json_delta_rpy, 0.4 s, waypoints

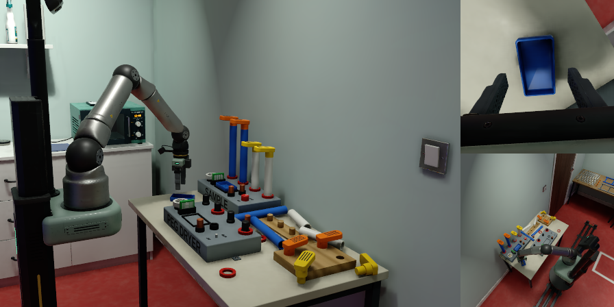R 497 313 73, 0 0 -100, 60 80 0, 76. Base. Camera -244 -1531 662, 46 86 -22, 88 -47 2

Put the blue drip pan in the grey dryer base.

{"arm": {"position": {"x": 8.8, "y": -6.5, "z": -53.2}, "rotation": {"roll": 0.1, "pitch": -0.1, "yaw": 0.1}}}
